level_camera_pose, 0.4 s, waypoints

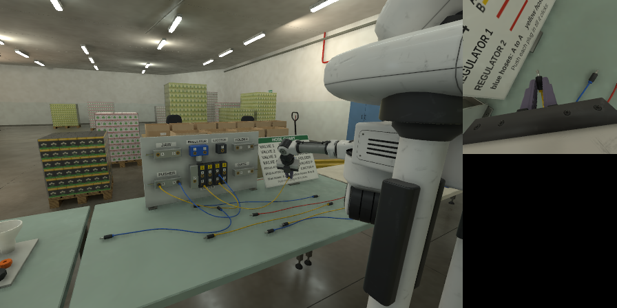R 326 375 1159, 26 82 51, 89 0 -45, 12. Base. Camera 475, 0 21 98, 100 -1 0
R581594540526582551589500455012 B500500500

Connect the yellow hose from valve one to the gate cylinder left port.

R568580534510583556598500482000
